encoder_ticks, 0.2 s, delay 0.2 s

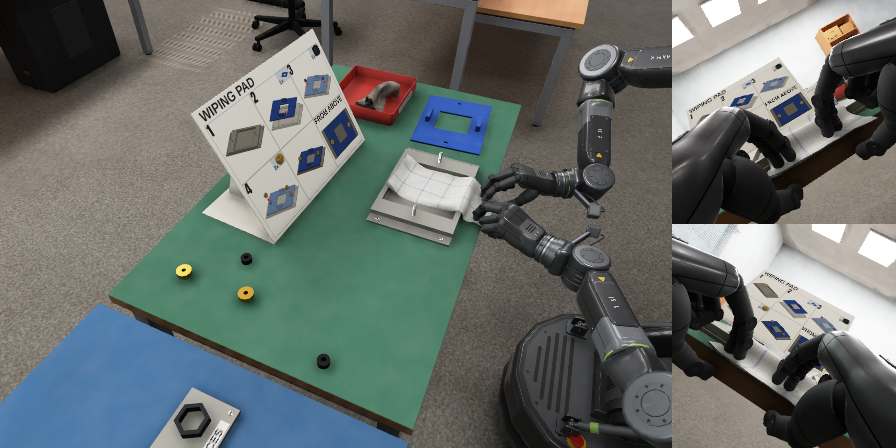R joints 69 31 -119 116 -43 -78 119, 457 -14 -2, 68 32 -65, 64 17 75, 27, tips 15 26 124, 24 67 125, 7 69 125, -10 40 66, -22 39 60. L joints 33 45 -75 119 -54 -49 102, 456 65 -1, 68 -34 -65, -64 18 -75, 23, tips 15 -29 124, 23 -66 125, 6 -67 125, -10 -40 66, -21 -39 59. Torso joints 224. Base. Camera 467 858 720, 28 -65 -71, -92 -40 0
2839,2403,697,3365,1553,1156,3399,27,15,26,124,24,67,125,7,69,125,-10,40,66,-22,39,60,2424,2560,1192,3397,1429,1492,3211,23,15,-29,124,23,-66,125,6,-67,125,-10,-40,66,-21,-39,59,224,0,0,2048

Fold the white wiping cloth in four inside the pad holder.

2838,2405,696,3365,1551,1157,3401,26,15,26,124,24,66,125,7,67,125,-10,40,67,-21,39,60,2424,2559,1192,3397,1429,1492,3211,26,15,-27,124,23,-67,125,6,-67,125,-9,-40,66,-21,-40,59,224,0,0,2048
